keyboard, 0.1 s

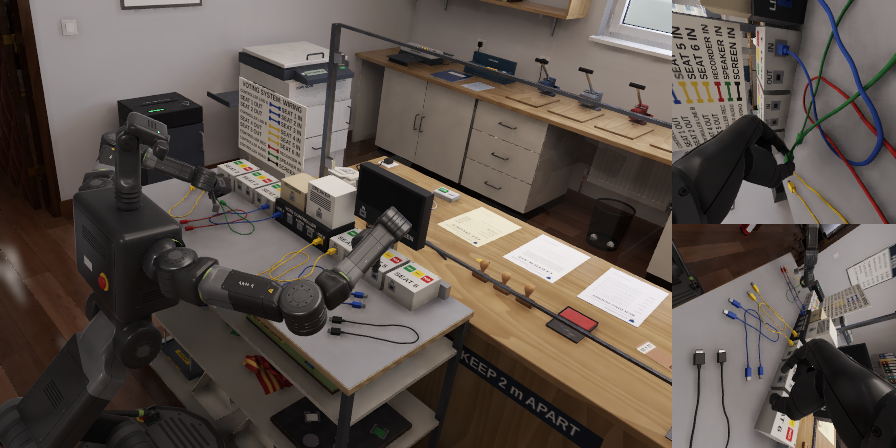R 166 869 1332, 25 94 23, -67 0 74, 21, tips 15 22 124, 15 72 125, 7 44 75, -10 40 66, -21 39 59. L -361 1020 1947, -43 70 57, -80 0 -60, 1, tips 15 -35 124, 16 -58 125, 7 -44 64, -10 -42 57, -22 -41 52. Base. Camera 1941, 4 49 87, 100 -9 0

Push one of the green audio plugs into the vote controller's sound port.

R> x1 L> d12 r3 s10 e4 x1
